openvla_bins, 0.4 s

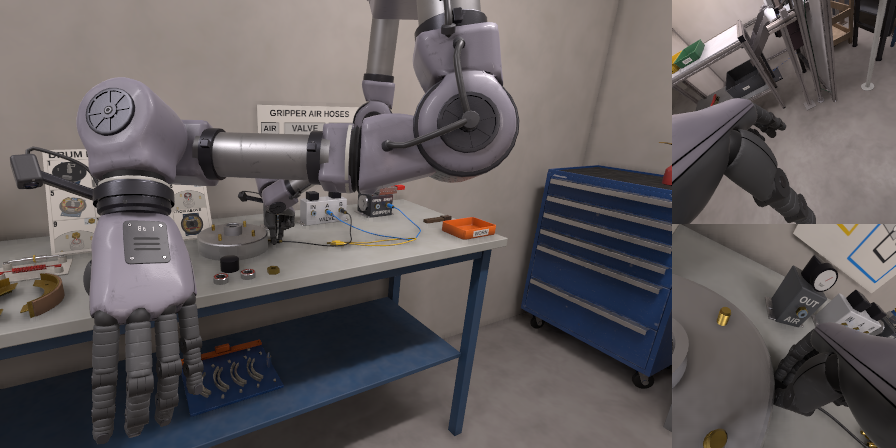R -185 44 1185, -4 96 29, 11 -28 95, 11, tips 15 34 125, 22 60 126, 5 60 126, -11 40 66, -27 38 59. L -196 129 341, -24 92 31, -53 -39 75, 96, tips 15 12 123, 26 -105 124, 5 -106 125, -16 -106 122, -40 -102 103. Base. Camera 1281, 3 -95 -30

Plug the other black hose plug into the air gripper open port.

129 126 127 128 128 128 0 130 147 120 127 120 124 128 121 123 128 128 126 128 128 126 128 128 128 128 128 128 255 128 128 128 128 128 128 128 128 128 128 128 128 128 128 128 128 128 128
